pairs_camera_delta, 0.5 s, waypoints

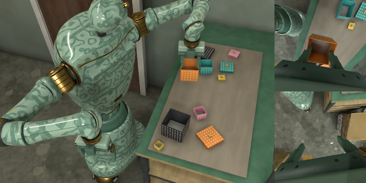R -143 234 1057, 7 66 75, 98 11 -19, 110. L 243 -124 1321, 8 67 73, 99 6 -16, 57. Camera 1121, -7 -67 -74

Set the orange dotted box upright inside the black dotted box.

R: position x=+0 y=+0 z=+0 | L: position x=+7 y=-5 z=+2 rotation rx=+0.2 ry=-0.8 rz=-1.8 grip=+4
